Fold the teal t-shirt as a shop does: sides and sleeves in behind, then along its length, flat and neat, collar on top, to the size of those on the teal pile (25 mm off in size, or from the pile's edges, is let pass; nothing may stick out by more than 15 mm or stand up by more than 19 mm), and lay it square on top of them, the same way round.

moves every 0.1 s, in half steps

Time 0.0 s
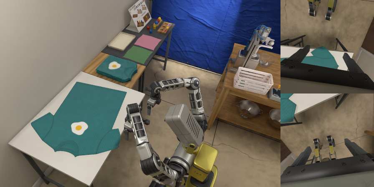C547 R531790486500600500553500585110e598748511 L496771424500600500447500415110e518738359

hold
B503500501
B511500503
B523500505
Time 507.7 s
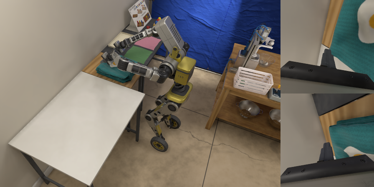C547 R440810685431566529559575470000e545751685 L417810640435567536561574473000e476748556

R476520513512504508500 L472522507499496516500e495534514
R479518513510504507500 L476518505499498513500e495534509
R487520505506502505500 L484520502
R497526503 L496524502
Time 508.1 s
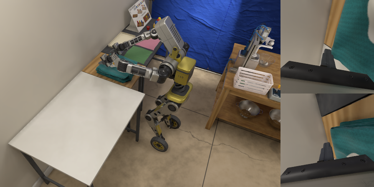C547 R436814687429561535555579473000e542755682 L413815641429562534556578473000e475754559

R501534501e497532506 L500532500
R500538500 L500538500
R500542500 L500544500
R500538500 L500542500
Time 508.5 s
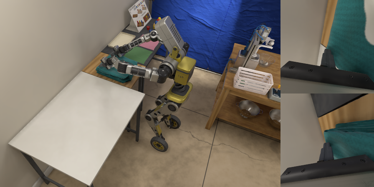C547 R436823688429561535555579473000e541761682 L413823641429562534556578473000e475758561

R500534500 L500536500
R500528500 L501528501
R500518500 L500516500
L501508499
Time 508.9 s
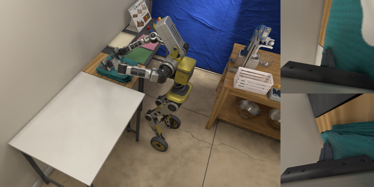C547 R436827688429561535555579473000e540765681 L413827641429562535555579473000e475762562

hold
hold
hold
R500486500 L500488500
R500468500 L500468500
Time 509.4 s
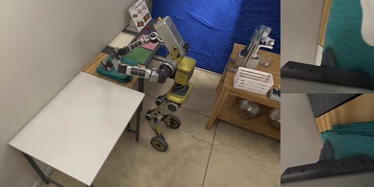C547 R436826687429561534555579473000e540764681 L413827641429562535555579473000e475761561

R500456500 L499456499
R504456498 L503456497
R521470492500500497500 L522470488e501470482
R542486487498500496500 L542484476500500497500
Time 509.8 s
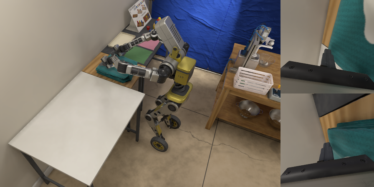C547 R438818687429562534556579473000e542758684 L415818640429562534556578473000e475756558

R552492483498500496500 L551492471498500496500
R549494483498500496500 L549494472497498494500
R531504488 L532504483
R511516497 L511516494
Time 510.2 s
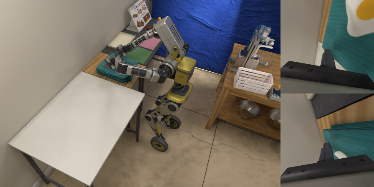C547 R447817684431564534558577472000e547754689 L424817635431564533558577472000e475752552

R500526500 L500528500
R499530499e494512495 L499530501
R500532500e493512493 L500530500
R500530500 L500530500
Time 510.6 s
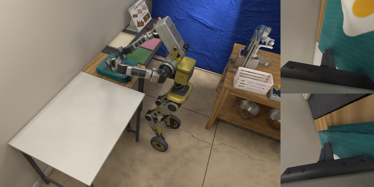C547 R447823684431564534558577472000e546756688 L424823635431565533558576472000e474756553

R500526500 L500528500
R500522500 L500522500
R500512500 L500512500
R500504500 L500504500
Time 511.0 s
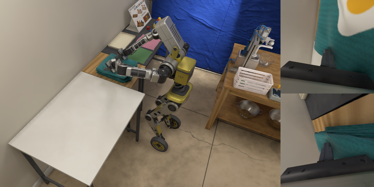C547 R447827683431564534558577472000e545759688 L424827635431564533558577472000e474759554

R500486500 L500486500
R500468500 L500468500
R500456500 L500456500e504468493
R503458500 L503456497
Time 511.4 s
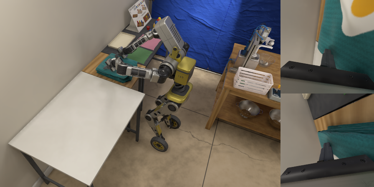C547 R447822683431564534558577472000e546756689 L424822635431564533558576472000e474755553

R517472488497500497500 L520470491499502499500
R533486473497500494500 L536486482497500494500
R541490468497500494500 L546492477497500494500
R540494472497500494500 L545494479497500494500
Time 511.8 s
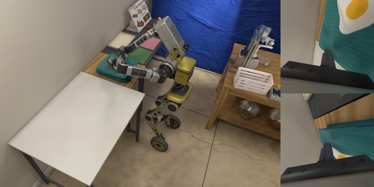C547 R453817679433567532560575471000e549751691 L431818632433567532560574471000e475751549

R523504481498500496500 L528504488
R507518493 L510516495
R500528500 L500528500
R499530501 L499530501
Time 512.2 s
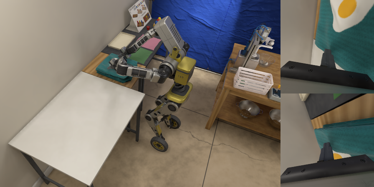C547 R456820677434568532561573471000e549751691 L434820630434568532561573470000e475752547

R500528500 L500532500e498514511
R500530500e491512495 L500532500e499510510
R500528500 L500526500
R500522500 L500520500
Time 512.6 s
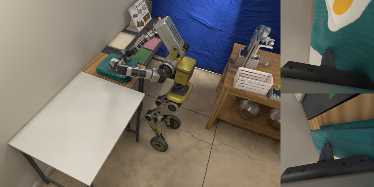C547 R456826677434568532561573471000e548754690 L434826630434568532561573470000e474754549

L500514500
R500502500 L500502500
R500486500 L500484500
R500468500 L500466500
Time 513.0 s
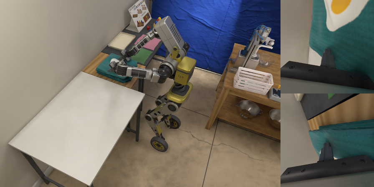C547 R456826677434568532561573471000e548754690 L435827630434568532561573470000e474755549

R500458500 L500456500
R503458497 L504458498
R521472492498500496500 L521470489498500496500
R541484486497500494500 L539484482497500494500
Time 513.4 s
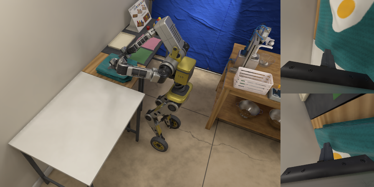C547 R458818676435569532562573470000e550749692 L436819629435569532562572470000e475750546

R550492481497500494500 L549492477497500494500
R546494483497500494500 L547496479497500494500e505482486
R529504489 L529506486e503490494
R510516495 L513516495
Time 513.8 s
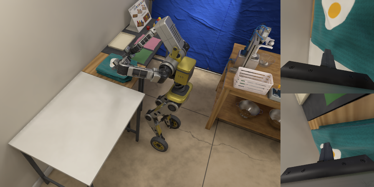C547 R467817673437571530564570469000e554746695 L445817625437571531564570469000e476747543

R500528500 L501528499
R497530500e490510493 L499530501
R500530500e490512493 L500530500
R500528500 L500530500
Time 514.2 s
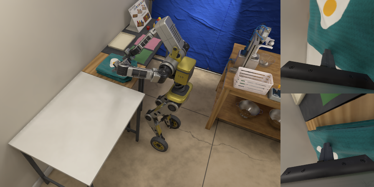C547 R467823673437572530565570469000e552749694 L445824625437572530564570468000e475751544

R500526500 L500528500
R500522500 L500522500
L500512500
R500502500 L500502500
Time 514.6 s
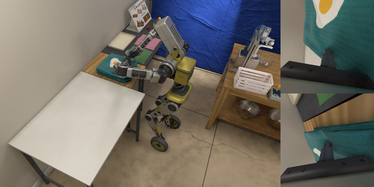C547 R467827673437572530564570469000e551752694 L446828625437572530564570468000e475754545

R500484500 L500484500
R500468500 L500466500
R500456500 L500456500
R504458498 L503456500499500499500
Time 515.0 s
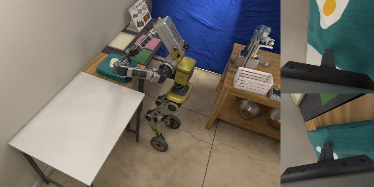C547 R467822673437572530565570469000e553748694 L446822625437572530564570468000e475751544

R521470492500500497500 L522470494498500496500e507474493
R541486486497500494500 L545484487497500494500
R550492481496502493500 L556494484497500494500
R548496481497500494500e514480505 L552496486497500494500
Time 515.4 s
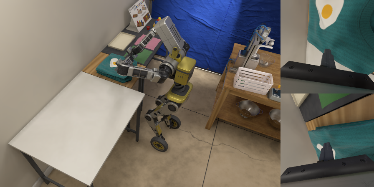C547 R474817670440574529567567468000e556744696 L454818623440574529567567467000e476746542

R529506489498500496500e506488500 L531504491
R510516495e497506500 L511516497
R500526500e493518502 L503528500
R500530500e490518499 L500530500
